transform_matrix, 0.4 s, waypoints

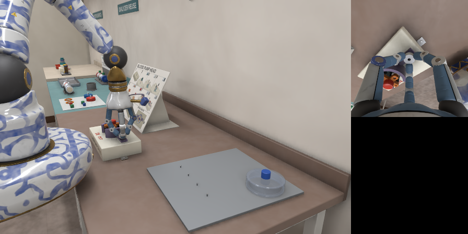R 353 155 80, 0 0 -100, -95 -31 0, 21, tips 0 -19 146, 16 9 146, -16 9 146. Base. Camera 135 -679 411, 43 85 -31, 89 -46 -2
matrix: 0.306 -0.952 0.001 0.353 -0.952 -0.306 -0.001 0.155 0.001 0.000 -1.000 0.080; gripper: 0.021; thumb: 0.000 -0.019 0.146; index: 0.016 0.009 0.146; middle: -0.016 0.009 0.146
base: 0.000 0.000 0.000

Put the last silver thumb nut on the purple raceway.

matrix: 0.308 -0.951 0.001 0.353 -0.951 -0.308 -0.001 0.155 0.001 -0.001 -1.000 0.082; gripper: 0.028; thumb: 0.000 -0.022 0.147; index: 0.020 0.011 0.147; middle: -0.019 0.011 0.147
